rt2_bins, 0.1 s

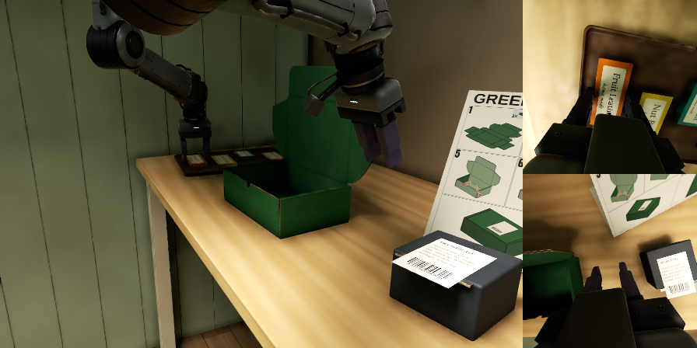R 380 -205 174, 41 2 -91, 6 -100 0, 34. L 279 525 24, 2 17 -99, 99 -12 0, 59. Base. Camera -70 -688 322, 42 87 -28, 90 -43 0

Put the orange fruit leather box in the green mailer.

0 128 128 128 128 128 128 162 128 128 128 128 128 128 116 128 128 128
